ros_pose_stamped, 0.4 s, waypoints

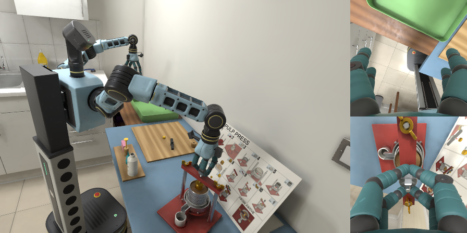R 163 -692 1021, 0 0 -100, 100 -6 0, 0, tips 20 -4 128, 19 6 130, -19 4 129, -19 -6 129. L 536 198 1132, 0 0 -100, 0 -100 0, 112, tips 19 66 131, 19 -66 131, -19 -66 131, -19 66 131. Base. Camera -354 -947 1508, 70 56 -45, 66 -75 10
right_pose: {position: {x: 0.1630, y: -0.6919, z: 1.0206}, orientation: {x: -0.730, y: -0.684, z: -0.001, w: 0.002}}
right_gripper: {position: 0.0000}
right_thumb: {thumb_x: 0.0201, thumb_y: -0.0040, thumb_z: 0.1285}
right_index: {index_x: 0.0186, index_y: 0.0057, index_z: 0.1299}
right_middle: {middle_x: -0.0186, middle_y: 0.0045, middle_z: 0.1287}
right_ring: {ring_x: -0.0186, ring_y: -0.0058, ring_z: 0.1289}
left_pose: {position: {x: 0.5361, y: 0.1981, z: 1.1319}, orientation: {x: -1.000, y: 0.000, z: 0.001, w: 0.001}}
left_gripper: {position: 0.1117}
left_thumb: {thumb_x: 0.0186, thumb_y: 0.0661, thumb_z: 0.1310}
left_index: {index_x: 0.0186, index_y: -0.0661, index_z: 0.1310}
left_middle: {middle_x: -0.0186, middle_y: -0.0661, middle_z: 0.1310}
left_ring: {ring_x: -0.0186, ring_y: 0.0661, ring_z: 0.1310}
base: {forward: 0.0000, left: 0.0000, turn_left: 0.000}

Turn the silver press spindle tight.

right_pose: {position: {x: 0.1628, y: -0.6913, z: 1.0208}, orientation: {x: -0.728, y: -0.686, z: -0.001, w: 0.003}}
right_gripper: {position: 0.0185}
right_thumb: {thumb_x: 0.0192, thumb_y: -0.0217, thumb_z: 0.1304}
right_index: {index_x: 0.0186, index_y: 0.0209, index_z: 0.1304}
right_middle: {middle_x: -0.0186, middle_y: 0.0209, middle_z: 0.1302}
right_ring: {ring_x: -0.0186, ring_y: -0.0207, ring_z: 0.1304}
left_pose: {position: {x: 0.5361, y: 0.1984, z: 1.1319}, orientation: {x: -1.000, y: 0.000, z: 0.001, w: 0.000}}
base: {forward: 0.0002, left: -0.0001, turn_left: 0.001}
